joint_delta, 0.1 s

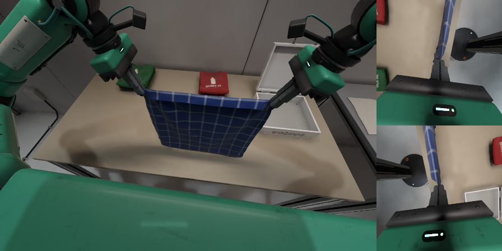R joints 121 58 -100 128 -62 76 -22, 424 -179 1193, 1 31 -95, 100 0 1, 2. L joints 79 53 -50 128 -72 101 -12, 422 188 1193, 1 -31 -95, -100 -1 0, 2. Torso joints 691. Base. Head 8 55. Camera 126 10 1471, 57 8 -82, 14 -99 0

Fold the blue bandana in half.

R500500500500500500500498 L500500500500500500500498 B500500500
